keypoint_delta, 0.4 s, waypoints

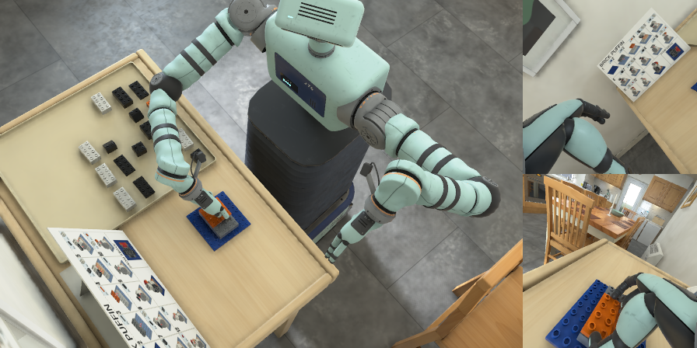R -14 1435 612, 27 94 22, 64 0 -77, 36, tips 14 6 95, 13 72 95, 6 37 54. L 261 1140 417, 0 100 0, 72 0 69, 81, tips 13 10 103, 18 -89 104, 3 -90 105. Base. Camera 2324, 6 89 45, 100 -7 0

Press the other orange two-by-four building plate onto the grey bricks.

R500514501510500487490500509t500514498i501485497m500500500 L499500501501500499501499499 B500500500
